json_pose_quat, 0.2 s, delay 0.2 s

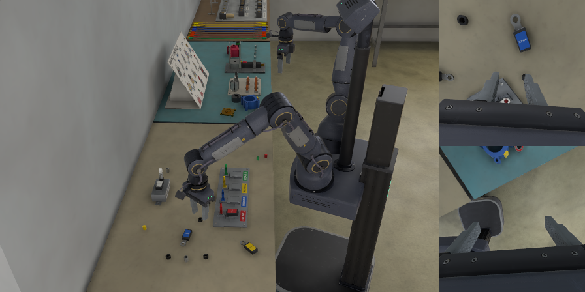R 377 -388 246, 0 0 -100, 0 -100 0, 110. L 362 558 84, -1 -1 -100, 95 -30 0, 42. Base. Camera -231 1576 1177, 37 -74 -57, -90 -43 -3
{"right": {"position": [0.377, -0.388, 0.246], "rotation": [0.000, 1.000, -0.001, -0.001], "gripper": 0.110}, "left": {"position": [0.362, 0.558, 0.084], "rotation": [0.001, 0.807, 0.591, -0.005], "gripper": 0.042}, "base": [0.000, 0.000, 0.000]}

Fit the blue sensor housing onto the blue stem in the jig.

{"right": {"rotation": [0.001, 1.000, -0.001, 0.000]}, "left": {"position": [0.396, 0.610, 0.055], "rotation": [0.001, 0.642, 0.767, 0.001]}}
